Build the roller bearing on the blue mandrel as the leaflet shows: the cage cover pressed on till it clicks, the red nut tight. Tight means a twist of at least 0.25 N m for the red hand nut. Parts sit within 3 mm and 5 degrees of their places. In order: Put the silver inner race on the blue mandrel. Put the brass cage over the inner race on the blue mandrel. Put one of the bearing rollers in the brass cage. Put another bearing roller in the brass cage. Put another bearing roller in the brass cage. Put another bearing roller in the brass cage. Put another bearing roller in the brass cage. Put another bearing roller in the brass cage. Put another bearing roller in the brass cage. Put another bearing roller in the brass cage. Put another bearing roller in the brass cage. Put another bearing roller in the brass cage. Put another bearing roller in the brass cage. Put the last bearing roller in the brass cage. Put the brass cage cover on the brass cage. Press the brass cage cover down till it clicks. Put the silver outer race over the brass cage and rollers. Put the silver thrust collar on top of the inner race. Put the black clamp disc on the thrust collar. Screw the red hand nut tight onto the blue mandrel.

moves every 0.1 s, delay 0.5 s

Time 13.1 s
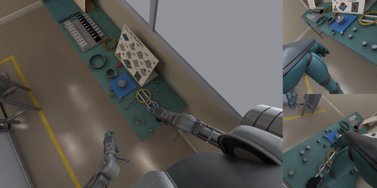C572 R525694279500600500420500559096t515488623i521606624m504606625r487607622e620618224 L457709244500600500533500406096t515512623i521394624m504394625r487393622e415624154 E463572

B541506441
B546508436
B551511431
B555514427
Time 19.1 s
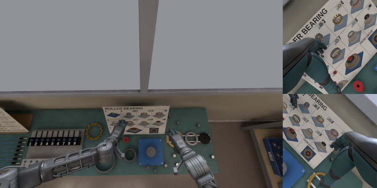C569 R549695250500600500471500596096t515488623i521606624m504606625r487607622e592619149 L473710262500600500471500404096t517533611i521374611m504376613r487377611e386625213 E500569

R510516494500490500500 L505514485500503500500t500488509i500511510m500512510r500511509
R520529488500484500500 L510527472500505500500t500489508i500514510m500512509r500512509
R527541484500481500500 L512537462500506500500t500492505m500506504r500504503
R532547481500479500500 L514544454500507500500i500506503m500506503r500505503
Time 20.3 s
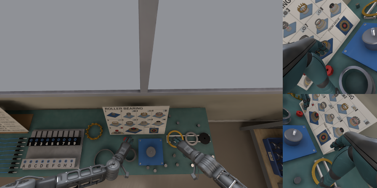C569 R565720240500600500431500572096t515488623i521606624m504606625r487607622e627611176 L483737235500600500456500410096t515519619i521390621m504388621r487387618e398635202 E500569

hold
hold
L500507501t500495503i500505503m500506503r500505503
L501514502
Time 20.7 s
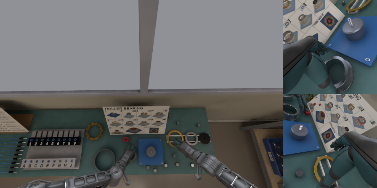C569 R567722240500600500428500569096t515488623i521606624m504606625r487607622e629610179 L485745228500600500451500413096t515519619i521389621m504387622r487387618e403638200 E500569

L501516501t500494503i500507503m500506502r500505503
L501513501t500493502i500506502m500506500r500506501
R500500500 L499508500t500494502i500505502m500505500r500506501
Li500502501m500506500r500506500
Lt500499500i500507500m500506500r500505500
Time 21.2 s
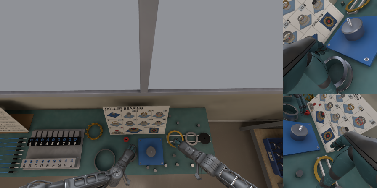C569 R566722240500600500428500569096t515488623i521606624m504606625r487607622e629610179 L485746228500600500451500413096t515517621i521390622m504390624r487389620e404638200 E500569

Lt500503499i500505500m500506500r500505500
Li500504500m500506501r500505500
Li500504500m500506501r500505500
Li500505500m500505500r500505500
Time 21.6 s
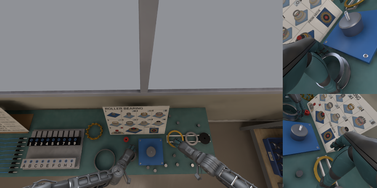C569 R567722240500600500428500569096t515488623i521606624m504606625r487607622e629610179 L485751228500600500451500413096t515509624i521397625m504398625r488397622e407640200 E500569

Lt500501500m500499500r500505500
Lt500495502m500501500r500505500
Lt500481504i500509501m500505500
L500500499t501467504i500518501m500510499
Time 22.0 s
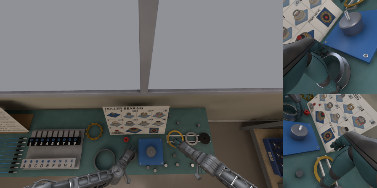C569 R567722240500600500428500569096t515488623i521606624m504606625r487607622e629610179 L485751228500600500451500413092t515512623i521404626m504405626r488404622e407640200 E500569

Lt501464502i499521500m500512499
Lt501465502i499525499m500516499r500507500
L501499500i499526499m500517499
L501497501t500468502
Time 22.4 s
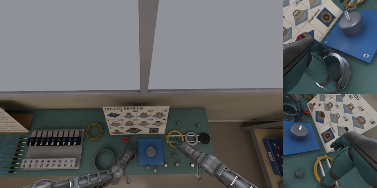C569 R567722240500600500428500569096t515488623i521606624m504606625r487607622e629610179 L485751228500600500451500413088t515509624i521406625m504405625r488410621e407640200 E500569

L500491500t499466502r501507500
L500480500
L505466501e483491503
L512451502e482491504
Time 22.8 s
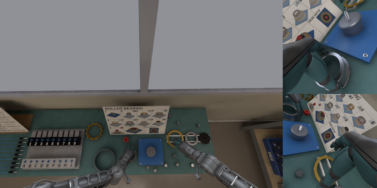C569 R567722240500600500428500569096t515488623i521606624m504606625r487607622e629610179 L485751228500600501451501413083t516504625i521407625m504406625r487411622e407640200 E500569

L526449505500502500500e491496506
L541457506500507500500e507504510
L555473508500512500500e524513517
L562486509500516500500t498465502i500524499m501514498e535517522
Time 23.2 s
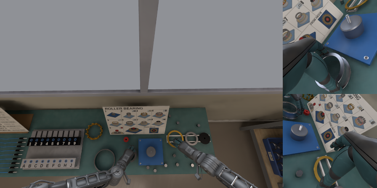C569 R566722240500600500428500569096t515488623i521606624m504606625r487607622e629610179 L485744228500600500451500413084t516506625i521408625m503407626r487412622e403638200 E500569

L560499509500517500500e541517524
L555506508500515500500e542515523
L540512506500510500500e535510517
L520516503500505500500
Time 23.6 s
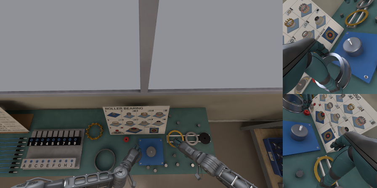C569 R567722240500600500428500569096t515488623i521606624m504606625r487607622e629610179 L500728230500600500444500417084t516506625i521408626m503407626r487412622e404638204 E500569

L504515500
hold
L500500500
L500498501500500499500
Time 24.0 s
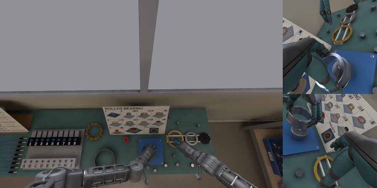C569 R567722240500600500428500569096t515488623i521606624m504606625r487607622e629610179 L521730233500600500429500430084t515506625i522408626m504407626r487412622e420644212 E500569

hold
hold
L501506500
L501515500
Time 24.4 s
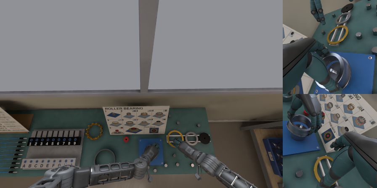C569 R567722240500600500428500569096t515488623i521606624m504606625r487607622e629610179 L523735233500600500428500431084t515506625i522408626m504407626r487412622e423645213 E500569

L501521500
L500520500
L500520500
L500517499
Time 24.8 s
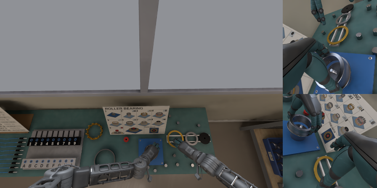C569 R566722240500600500428500569096t515488623i521606624m504606625r487607622e629610179 L523736233500600500428500431084t515506625i522408626m504407626r487412622e423645212 E500569

L500510500
hold
L500499500500500501500
hold
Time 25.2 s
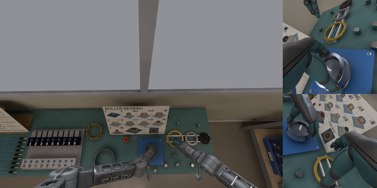C569 R567722240500600500428500569096t515488623i521606624m504606625r487607622e629610179 L523745233500600500428500431084t515506625i522408626m504407626r487412622e428646211 E500569

hold
L500500500500500500500t500483503i499512501m500508500r501503500
Lt501500500i500501500m500500501r500501500
Lt500502499i500498500m500498500r500498500
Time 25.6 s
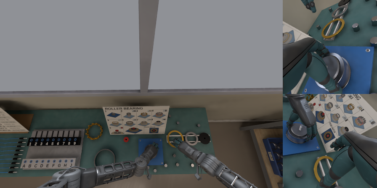C569 R566722240500600500428500569096t515488623i521606624m504606625r487607622e629610179 L523748233500600500428500431084t515506625i522408626m504407626r487412622e430647210 E500569

L500497500t500503498i500496500m500496500r500496500
L500487500t499509495i500485497m500483497r500483500
L498473500t500519490i500471487m500473489r500468490e482497506
L494455502t501524485i499472485m500475487r500468486e470494509
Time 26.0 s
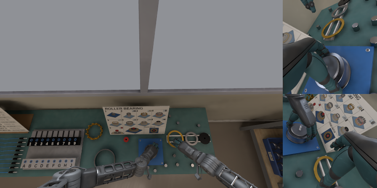C569 R566722240500600500428500569096t515488623i521606624m504606625r487607622e629610179 L523748233500600501428501431086t515508624i522407626m504406626r488411622e430647210 E500569

L487443505t499517489i499482488e461490510
L470448510t500507494i500492493m500491493r500491493e452484510
L452462516i500497497r500496497e446478510
L438480521t501501499i500499499r500498498e444473509
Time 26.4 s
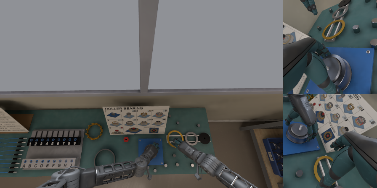C569 R567722240500600500428500569096t515488623i521606624m504606625r487607622e629610179 L523742233500600501428500431096t515518620i522391622m504390623r487393620e427646211 E500569

L433492523e446469507
L431499523e450466505
L430501524t500500499e454464503
L431500524e459463501
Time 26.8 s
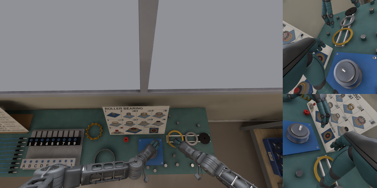C569 R567722240500600500428500569096t515488623i521606624m504606625r487607622e629610179 L512723237500600500428500431096t515534609i521373609m504373611r487372607e409640215 E500569

L431500523e463462500
L431500522e468463499
L431501523e472464498
L432500523e477467497
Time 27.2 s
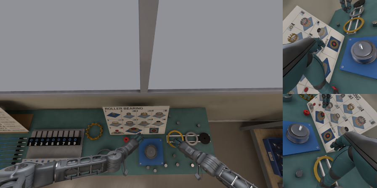C569 R567722240500600500428500569096t515488623i521606624m504606625r487607622e629610179 L485721246500600500428500431096t515534609i521372609m504372610r487371606e389627217 E500569

L432500523e481470496
L431500523e484473495
L433504523500499500500e489482493
L441520520500492500500e500504485
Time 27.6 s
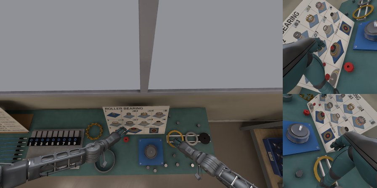C569 R566722240500600500428500569096t515488623i521606624m504606625r487607622e629610179 L458721255500600500428500431096t515534608i521373609m504372610r487371606e375612217 E500569

L451538517500485500500
L468555509500477500500
L481560506500473500500
L493552500500474500500
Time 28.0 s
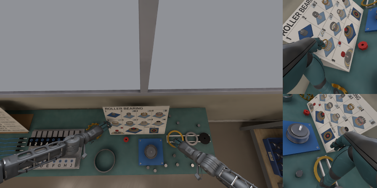C569 R566722240500600500428500569096t515488623i521606624m504606625r487607622e629610179 L430721264500600500428500431096t515534608i521373609m504372610r487371606e369602214 E500569

L498537499500478501500
L499519498500487501500
hold
L500500501501499501500
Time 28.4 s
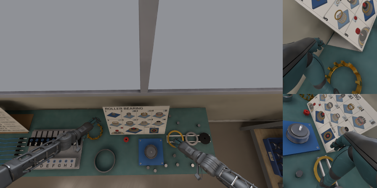C569 R566722240500600500428500569096t515488623i521606624m504606625r487607622e629610179 L415740269501600500449500414096t515534608i521373609m504372610r487371606e378617204 E500569

hold
hold
hold
L500501501500497500500t500494506i500512509m500512509r500512509
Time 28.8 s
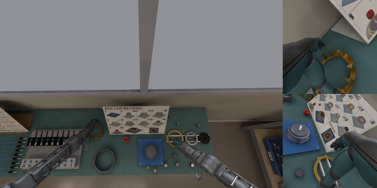C569 R567722240500600500428500569096t515488623i521606624m504606625r487607622e629610179 L415750269501600500468500405096t515534608i521373609m504372610r487371606e388627198 E500569

L501502501500495500500t500490509
L502504500t500490508i500512509m500512509r500512509
L501504500500498500500t500492505i500512508m500512508r500511507
L500504500t500495502i500511506m500511506r500511506
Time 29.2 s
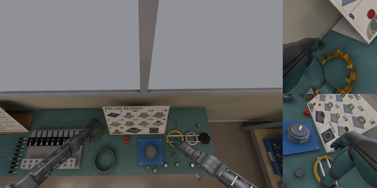C569 R566722240500600500428500569096t515488623i521606624m504606625r487607622e629610179 L415749269500600500468500405096t515534608i521373609m504372610r487371606e389628198 E500569

Lt500503499i500508504m500503501r500505503
L500502500t500504497i500502500r500505502
L500502499t500498500i500503500m500502499
Lt500492503i500506501m500505501
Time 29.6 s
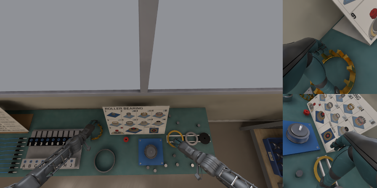C569 R567722240500600500428500569096t515488623i521606624m504606625r487607622e629610179 L415751269500600500473500404096t515524617i521386620m504386621r487386617e391629197 E500569

Lm500505501
Lt500490504i500508503m500511504r500506500
Lt500490504i500507503m500514504
Lr500505500
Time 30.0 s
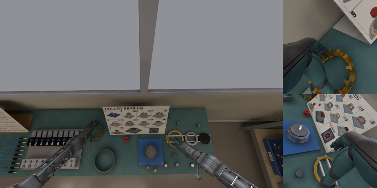C569 R567722240500600500428500569096t515488623i521606624m504606625r487607622e629610179 L415751269500600500473500404096t515526615i521395624m504388622r487394621e392630197 E500569

Lt499492502m500516503
Lt498493502
Li501500500m500514503
hold
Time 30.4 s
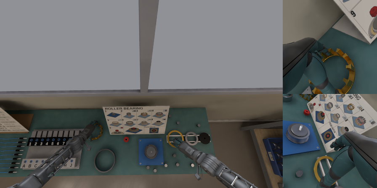C569 R566722240500600500428500569096t515488623i521606624m504606625r487607622e629610179 L415751269500600500473500404096t516520618i521402626m504387623r487399622e392630197 E500569

L501500501t497493502i501498500m500515504
L501498501m500517503
L501490502
L501478502t497494501m500515503
L505460501500503500500
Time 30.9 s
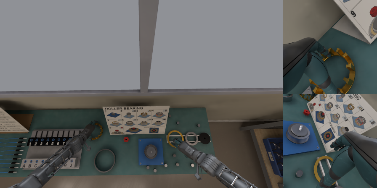C569 R566722240500600500428500569096t515488623i521606624m504606625r487607622e629610179 L415751269500600500473500404096t516519619i520406628m504386623r488401622e392630196 E500569

L512444497500508500500
L527440490500513500500e459452513
L542447485500516500500e470461516
L556463481499518499500
L565478478499519499500
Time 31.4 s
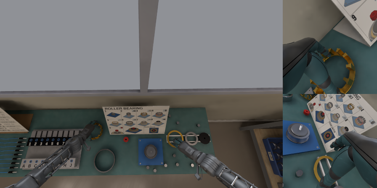C569 R567722240500600500428500569096t515488623i521606624m504606625r487607622e629610179 L415746269500600500473500404096t516519619i521406628m504386623r488401622e385624196 E500569

L567489477500519500500t496495502m501516503
L569495477500519500500
L569498477500519500500
L569499477500519499500
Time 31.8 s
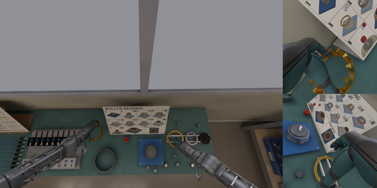C569 R566722240500600500428500569096t515488623i521606624m504606625r487607622e629610179 L427724265500600501456500410096t515519619i521406628m504386624r487401622e372609201 E500569

L570499476500519499500e524526521
L569499477500519500500t499494501m499515502
L568499478500519500500
L569499476499519500500
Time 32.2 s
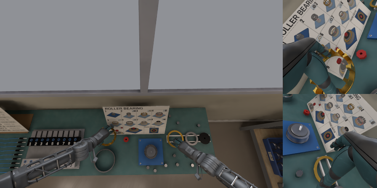C569 R567722240500600500428500569096t515488623i521606624m504606625r487607622e629610179 L454721256499600500434500425096t514520619i521406628m505386624r487401622e377615206 E500569

L569501476499519500500
L569503477500519500500
L563512478500517499500e551523524
L555524481499515499500
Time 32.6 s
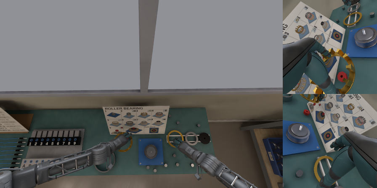C569 R567722240500600500428500569096t515488623i521606624m504606625r487607622e629610179 L482721247500600501417500445096t515520619i521406628m504386624r487401622e388627215 E500569

L538532488500511500500
L519531494
L504522497
L498511500
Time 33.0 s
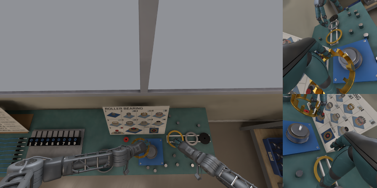C569 R567722240500600500428500569096t515488623i521606624m504606625r487607622e629610179 L509722237499600500405500468096t516520619i521406628m504386624r487401622e406637224 E500569

Lt496495501m501516502
hold
hold
L500506499500500499500
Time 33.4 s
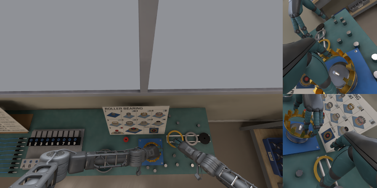C569 R567722240500600500428500569096t515488623i521606624m504606625r487607622e629610179 L522734232500600500402500481096t516520619i521406628m504386624r487401622e420642227 E500569

L501513498
L501517498
L502516500
L500516501
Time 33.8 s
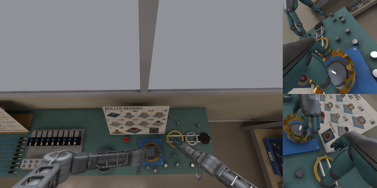C569 R567722240500600500428500569096t515488623i521606624m504606625r487607622e629610179 L522736232500600500402500480096t515520618i521407628m504387624r487401622e420642226 E500569

L500515500
L500509500t499494502m500515503
L499503500501500500500
L499500501
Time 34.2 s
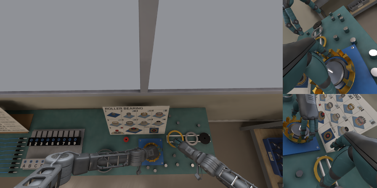C569 R567722240500600500428500569096t515488623i521606624m504606625r487607622e629610179 L523741232501600500402501480096t514520618i521407628m504387624r487401622e423643225 E500569

hold
hold
L499502500t498497501m500508502
L499503500t499500500i500499500m500501500
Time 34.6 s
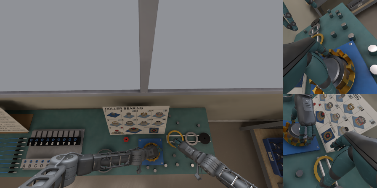C569 R567722240500600500428500569096t515488623i521606624m504606625r487607622e629610179 L523746232501600500402501480096t515520618i521406628m505387624r487401622e426644224 E500569

L498504500t499502499i500498499m500498498r500498500
L497505500t502504498i500495498m500496497r500495500
L496504500t501507496i500483492m500492493r500486496
L495502500t501505497i500480490m499495494r500483493
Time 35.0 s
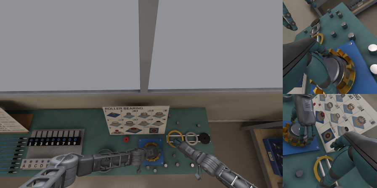C569 R567722240500600500428500569096t515488623i521606624m504606625r487607622e629610179 L523746232501600501402501480096t515520618i521405627m505387624r487401622e426644223 E500569

L495501500t499499500m499498496r500486493
L495500499i500492496m500502500r500493496
L495500499m500504501
L495500499m500505502
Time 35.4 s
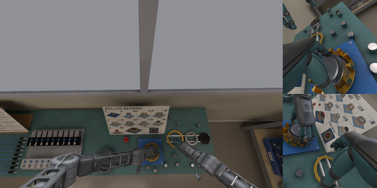C569 R567722240500600500428500569096t515488623i521606624m504606625r487607622e629610179 L522748232501600501402501480096t516524617i521402626m505382621r487397622e427644223 E500569

L496500500
Lm500505502
Lm500505502
Lm500506503
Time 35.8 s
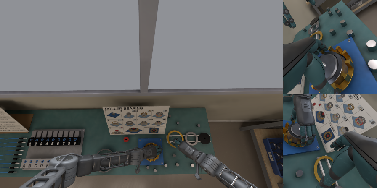C569 R567722240500600500428500569096t515488623i521606624m504606625r487607622e629610179 L521748232501600501402501480096t515524616i521383617m504378616r487381614e425644223 E500569

hold
L500500500t500493505i500511507m500502501r500512507
L502500500499500501500t500489507m500501500
L505499500
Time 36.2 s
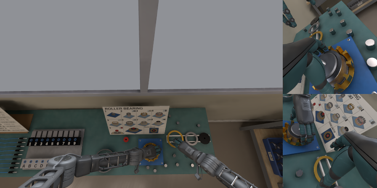C569 R567722240500600500428500569096t515488623i521606624m504606625r487607622e629610179 L520748232501600501402501480096t515524616i521382617m504379617r487381614e424644223 E500569

L507498501i500503501m500503501r500502501
L507498501t500490503i500502500m500505502
Lt500485504i500505501m500506502
Lt500481505i500506502
L505498500m500506502
Li500503501
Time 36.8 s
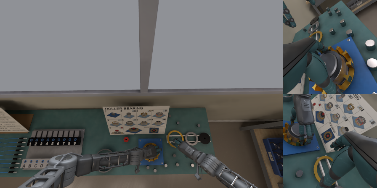C569 R566722240500600500428500569096t515488623i521606624m504606625r487607622e629610179 L520748232500600500402500480096t515518621i521392623m504379617r487393621e426644224 E500569

hold
hold
L506498501
L508498502
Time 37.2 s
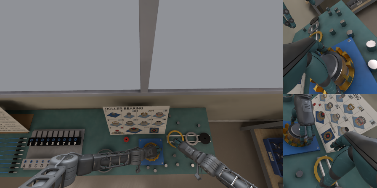C569 R566722240500600500428500569096t515488623i521606624m504606625r487607622e629610179 L521748232500600500402500480096t515516621i521396624m504381618r487392621e426644224 E500569

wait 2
L507498502t499482504
Lm501505501
hold
Lt499492503i500501500m500503501
L507497502t500501500i499500500m499500500
